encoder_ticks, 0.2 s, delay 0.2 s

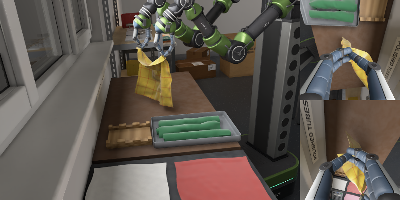R joints -14 48 91 -12 -94 -168, 720 -93 1103, 10 0 -99, -99 7 -10, 0, tips 0 -3 144, 12 1 145, -12 0 146. L joints -7 45 98 10 -97 168, 698 126 1102, 11 0 -99, 91 -41 10, 0, tips 0 5 145, 12 -5 146, -12 -6 145. Torso joints 568. Base. Camera 1187 1172 1370, -33 -86 -39, -92 39 -7
1893,2594,3082,1910,980,136,0,0,-3,144,12,1,145,-12,0,146,1967,2557,3160,2165,941,3956,0,0,5,145,12,-5,146,-12,-6,145,568,0,0,2048

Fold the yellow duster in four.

1899,2599,3072,1913,982,135,0,0,22,127,12,-18,134,-12,-21,133,1968,2559,3158,2170,938,3952,0,0,-23,126,12,19,133,-12,14,135,568,0,0,2048
